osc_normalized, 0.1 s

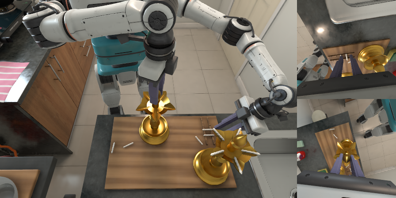R 480 73 267, 0 0 -100, -80 60 0, 30. L 563 325 62, -9 -43 -90, 98 -21 0, 27. Base. Camera 781 -16 675, -58 12 -81, 21 98 -1

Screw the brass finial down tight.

[0.000, 0.000, 0.000, 0.002, 0.000, -0.295, 0.62, 0.000, 0.000, 0.000, 0.000, 0.000, 0.000, 0.58, 0.000, 0.000, 0.000]
